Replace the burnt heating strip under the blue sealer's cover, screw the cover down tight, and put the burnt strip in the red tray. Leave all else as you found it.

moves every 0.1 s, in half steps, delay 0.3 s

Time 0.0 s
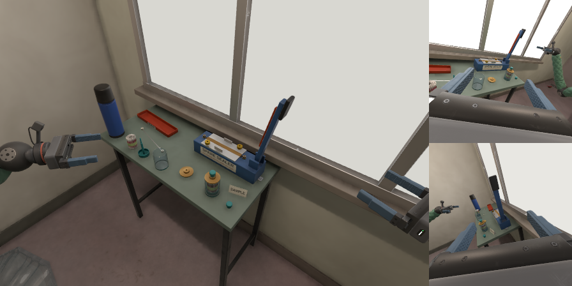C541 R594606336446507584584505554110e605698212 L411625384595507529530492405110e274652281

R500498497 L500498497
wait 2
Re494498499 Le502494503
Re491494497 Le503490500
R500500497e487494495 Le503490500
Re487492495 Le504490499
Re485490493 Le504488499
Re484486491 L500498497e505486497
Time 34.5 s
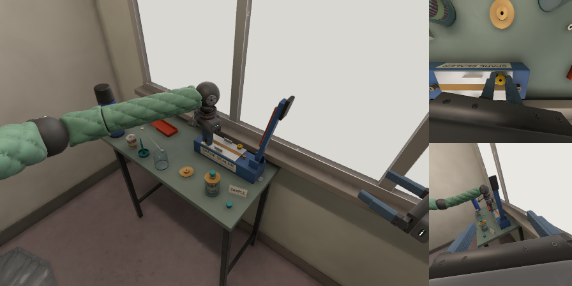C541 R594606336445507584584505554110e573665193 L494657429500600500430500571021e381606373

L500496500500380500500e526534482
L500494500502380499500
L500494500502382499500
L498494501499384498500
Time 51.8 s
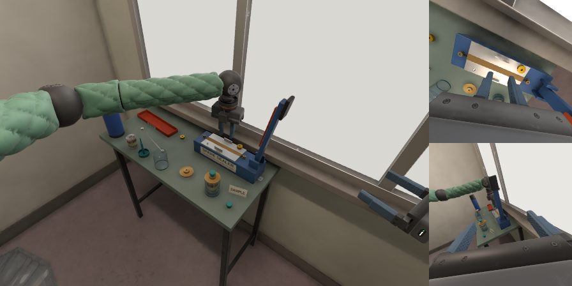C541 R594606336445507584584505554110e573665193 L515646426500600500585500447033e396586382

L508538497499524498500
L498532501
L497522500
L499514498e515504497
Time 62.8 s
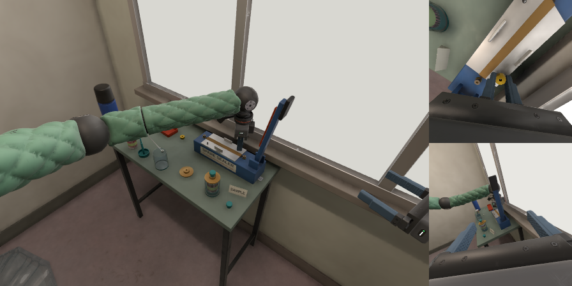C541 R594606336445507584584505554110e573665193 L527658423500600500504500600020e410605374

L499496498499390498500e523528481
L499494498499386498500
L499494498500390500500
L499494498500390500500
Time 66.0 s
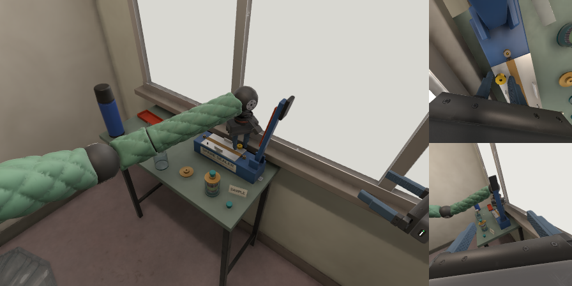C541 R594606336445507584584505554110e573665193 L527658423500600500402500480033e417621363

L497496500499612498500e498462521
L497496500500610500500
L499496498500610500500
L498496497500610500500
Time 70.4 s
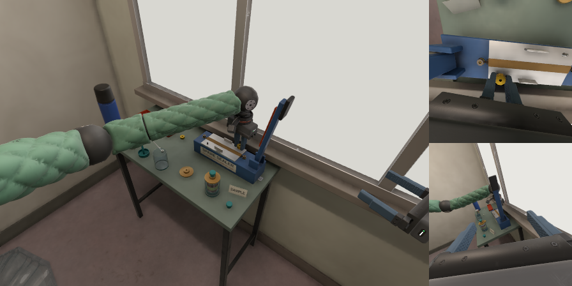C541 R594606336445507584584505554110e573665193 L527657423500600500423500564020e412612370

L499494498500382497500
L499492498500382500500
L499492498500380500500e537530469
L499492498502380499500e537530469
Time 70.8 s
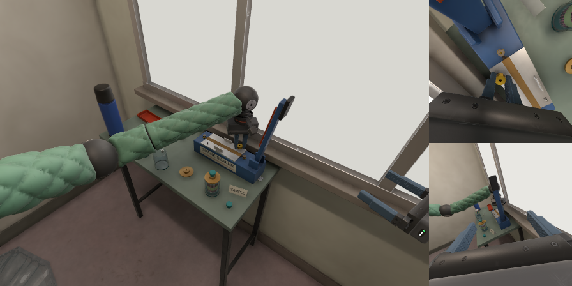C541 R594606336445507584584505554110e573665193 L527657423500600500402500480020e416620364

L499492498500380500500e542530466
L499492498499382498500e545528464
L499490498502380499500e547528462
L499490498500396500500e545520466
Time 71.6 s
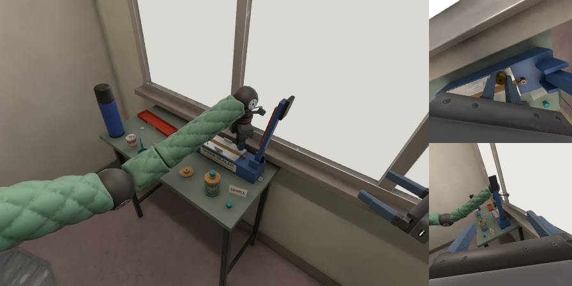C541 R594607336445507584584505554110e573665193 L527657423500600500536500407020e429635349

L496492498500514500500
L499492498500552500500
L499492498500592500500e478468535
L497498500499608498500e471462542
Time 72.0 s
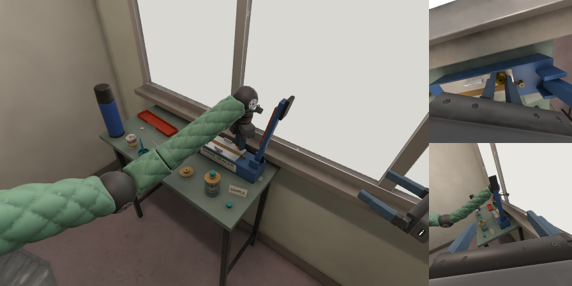C541 R594606336445507584584505554110e573665193 L527657423500600500542500409020e430636348

L496502501499612498500
L497500500500612500500
L497500500500610500500
L497496500499612498500e482458534
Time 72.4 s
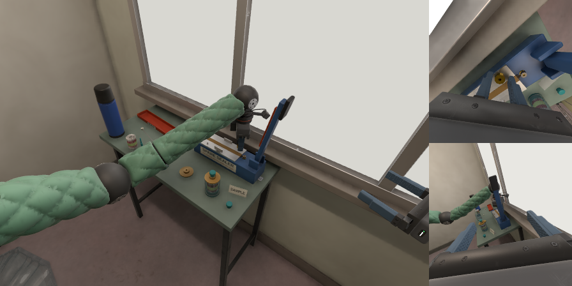C541 R594606336445507584584505554110e573665193 L527657423500600500487500401033e425631354

L498498497499612498500
L497496500500612500500
L499498498500610500500
L497496500500612500500e492458527
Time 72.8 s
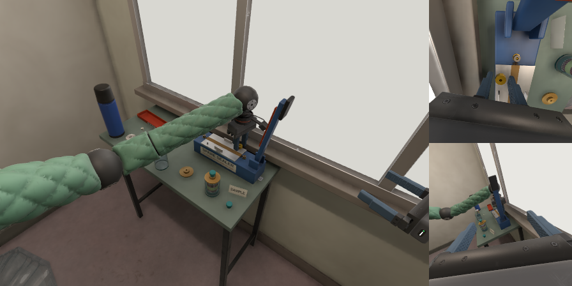C541 R594607336445507584584505554110e573665193 L527657423500600500418500443033e418624361

L497496500499610498500
L497494500499612498500
L496496498500610500500
L498496497500612500500
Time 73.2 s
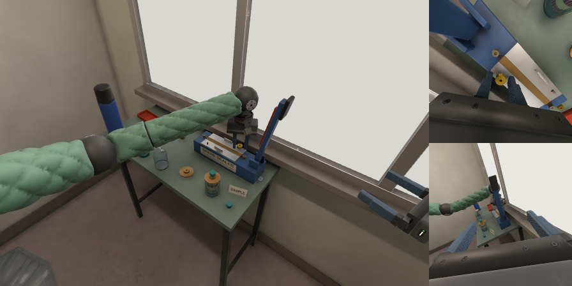C541 R594606336445507584584505554110e573665193 L527658423500600500401500512033e414616367

L499496498500614500500
L497496500500610500500e504464517
L497496500500610500500
L497496500500612500500
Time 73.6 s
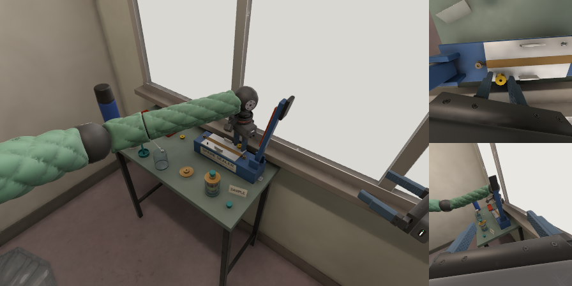C541 R594606336445507584584505554110e573665193 L527657423500600500451500587033e411609372

L499496498499610498500
L499496498499610498500
L499496498500612500500e508472511
L497496500502610499500
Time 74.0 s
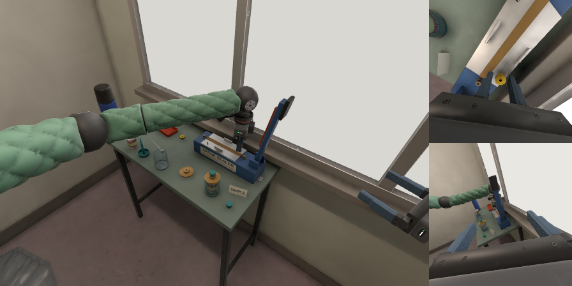C541 R594606336445507584584505554110e573665193 L527658423500600500532500595033e410602375

L497496500502610499500
L496496498500610500500
L499496498500612500500e513476508
L499496498500612500500
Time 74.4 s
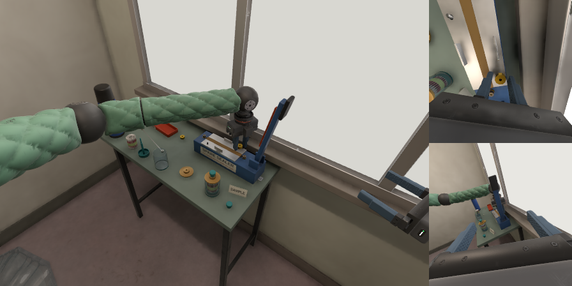C541 R594607336445507584584505554110e573665193 L527657423500600500592500540033e408596378

L499496498500610500500
L499496498500610500500
L497496500500602500500e512482504
L497496500500564500500
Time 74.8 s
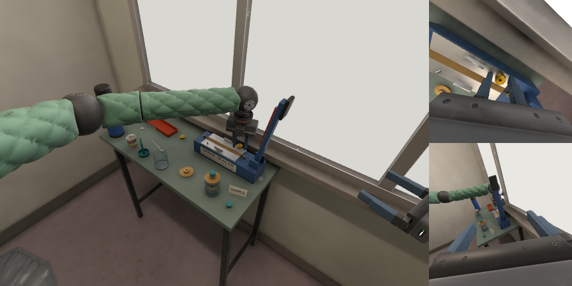C541 R594606336445507584584505554110e573665193 L527657423500600500591500458033e408591380

hold
hold
hold
L496498498499492498467
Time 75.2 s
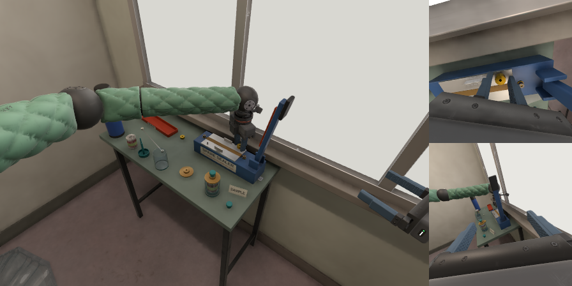C541 R594606336445507584584505554110e573665193 L527657423500600500544500410033e408587381

L496498498499478498500
L497496500500442500500
L499496498500408500500
L499496498500392500500e516520491
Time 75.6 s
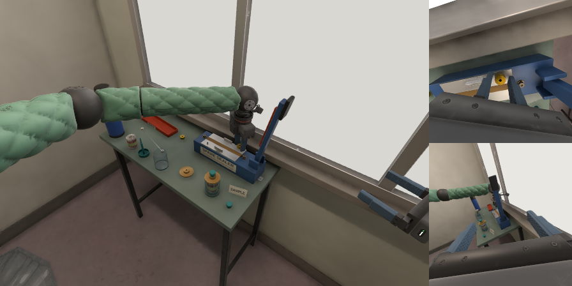C541 R594606336445507584584505554110e573665193 L527657423500600500543500410033e408587381

L499496498500388500500
L499496498500386500500
L499496498500388500500
L499496498500388500500e516524489
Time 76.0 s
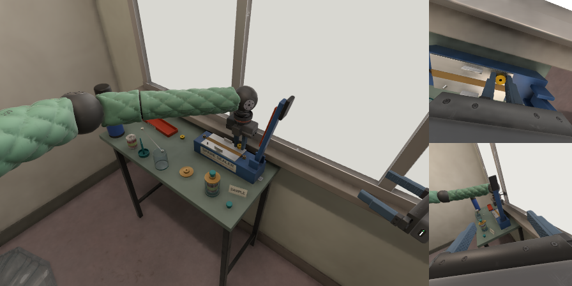C541 R594606336445507584584505554110e573665193 L527657423500600500587500451021e408591380

L499496498500388500500
L499496498500390500500
L499496498500386500500
L499496498499386498500e518526487
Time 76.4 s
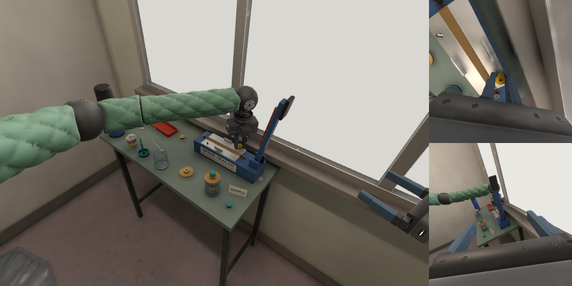C541 R594606336445507584584505554110e573665193 L527657423500600500597500523021e408596378

L499496498499386498500
L499496498500388500500
L499496498500388500500
L499496498499386498500
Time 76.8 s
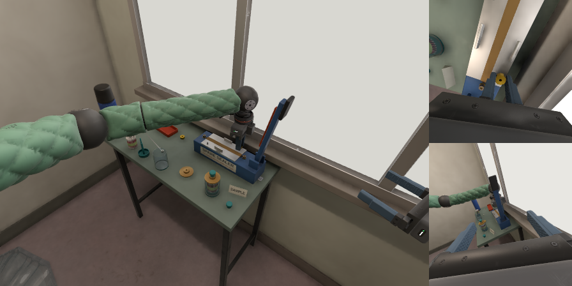C541 R594606336445507584584505554110e573665193 L527657423500600500548500588021e409601375

L499496498499388498500e522528482
L499496498500388500500
L499496498500384500500
L499494498499382498500
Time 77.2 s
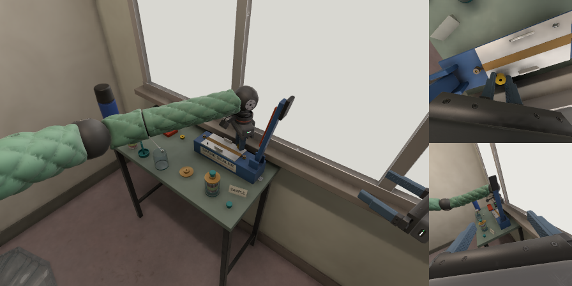C541 R594606336445507584584505554110e573665193 L527657423500600500457500590020e411608372

L499494498500382497500
L499494498502382499500e527532476
L499494498500382500500
L499494498499382498500
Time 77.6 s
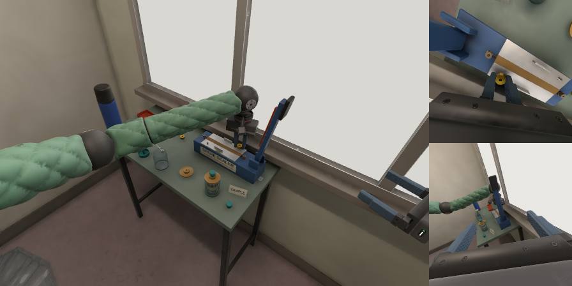C541 R594607336445507584584505554110e573665193 L527657423500600500403500526020e414615368

L499492498500382497500e535532470
L499492498500382500500e537530469
L499492498500380500500e540530467
L500492497502384499500e544528465
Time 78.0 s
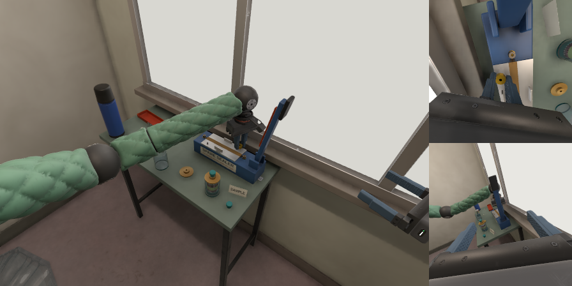C541 R594606336445507584584505554110e573665193 L527657423500600500419500442020e418624362

L499490498500384497500e547528462
L499490498500396497500e545524466
L499490498500438500500e532510483
Le516496499
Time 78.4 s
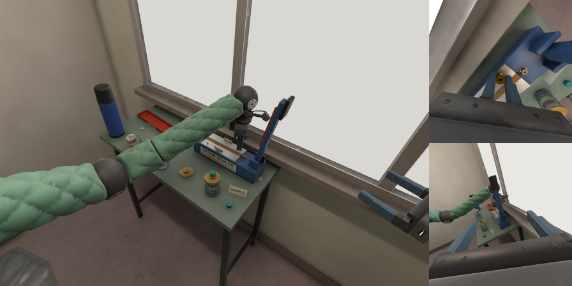C541 R594606336445507584584505554110e573665193 L527657423500600500493500400020e424631354

hold
hold
L499492498502504499513
L499492498502514499500
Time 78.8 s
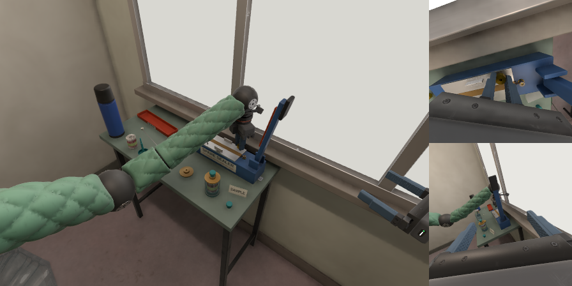C541 R594607336445507584584505554110e573665193 L527657423500600500541500409020e429635350

L499492498500552500500
L497498500500590500500
L496502501500608500500e473462538
L497502500500608500500
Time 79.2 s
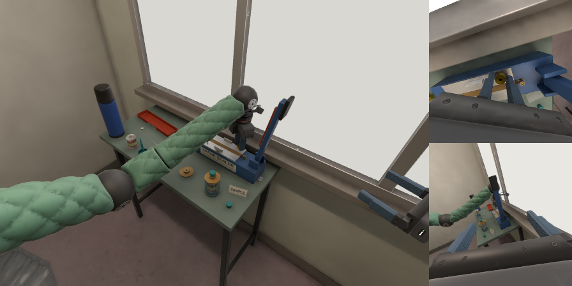C541 R594606336445507583584505554110e573665193 L527657423500600501539500408026e428635350

L497498500500610500500
L498498497499612498500e482460534
L497496500499610498500
L497496500500608500500
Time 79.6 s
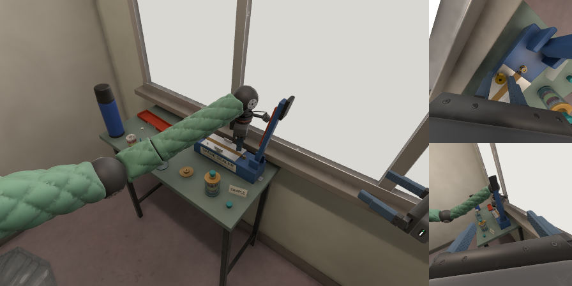C541 R594606336445507584584505554110e573665193 L527657423500600501465501406033e422629357

L499498498500610500500
L497496500500610500500e492460527
L497496500500608500500
L497496500500608500500
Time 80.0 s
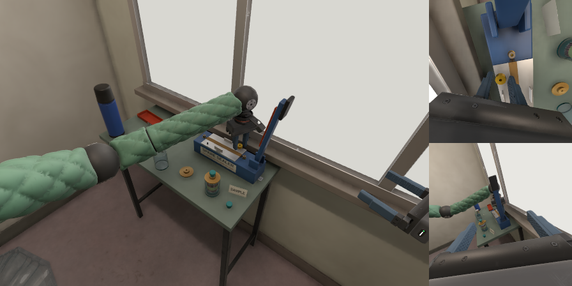C541 R594606336445507584584505554110e573665193 L527657423500600500407500462033e417621363

L497498500500612500500
L497496500500612500500
L498496497499610498500e502464520
L499494498500610500500
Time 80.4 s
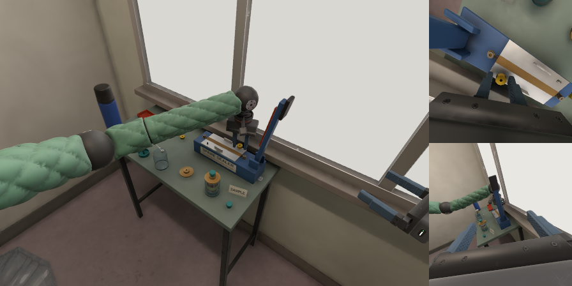C541 R594606336445507584584505554110e573665193 L527657423500600500405500532033e413614369

L497496500500610500500
L499496498500612500500
L497496500500612500500
L499496498500608500500
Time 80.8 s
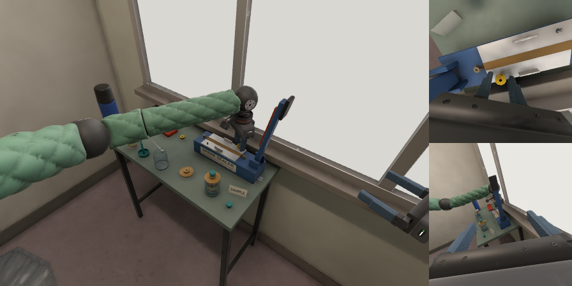C541 R594606336445507584584505554110e573665193 L527657423500600500469500595033e410606373

L498498497500610500500e509470513
L497496500500612500500
L496494501500612500500
L497496500500610500500
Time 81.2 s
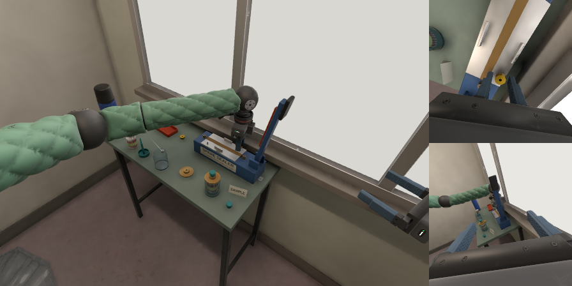C541 R594606336445507584584505554110e573665193 L527657423500600500540500592033e409601376

L498496497500608500500
L499496498499602498500
L499496498499566498500e509486503
hold
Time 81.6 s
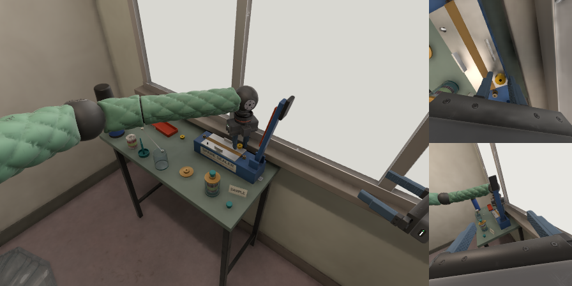C541 R594606336445507584584505554110e573665193 L527657423500600500597500522033e408595378

hold
hold
L499496498500492500467
L499496498500478500500
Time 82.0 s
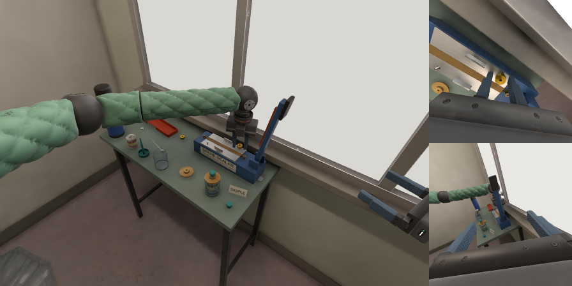C541 R594606336445507584584505554110e573665193 L527657423500600500596500473033e408591380

L497496500500442500500
L497496500500406500500
L499496498500392500500
L499498498500388500500e516524489
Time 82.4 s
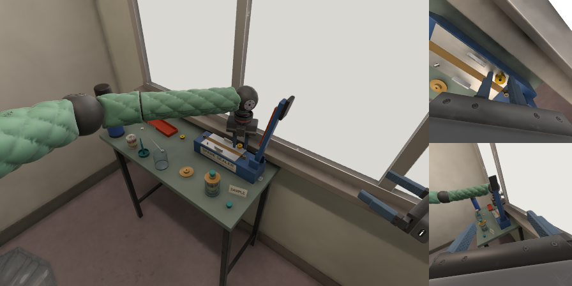C541 R594606336445507584584505554110e573665193 L527657423500600500598500481023e408592379

L499498498500386500500
L499496498500388500500
L499496498500386500500
L499496498500388500500e520526486
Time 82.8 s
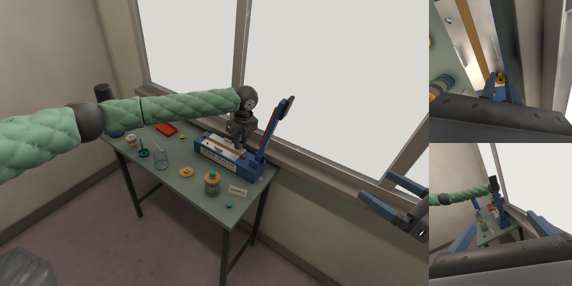C541 R594606336445507584584505554110e573665193 L527657423500600500584500554021e408597378

L499496498500388500500
L499496498500386500500
L499496498499388498500
L499496498499388498500e522530482
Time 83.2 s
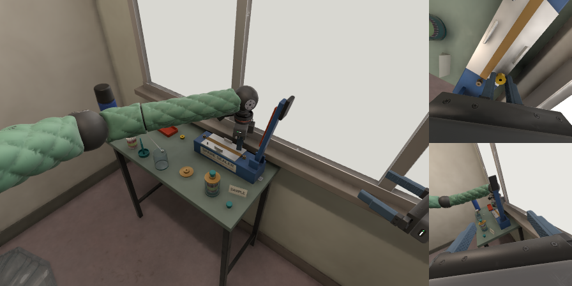C541 R594606336445507584584505554110e573665193 L527657423500600500517500599021e410603375

L499496498500388500500
L499496498500388500500
L499496498499386498500
L499496498499384498500e526532477
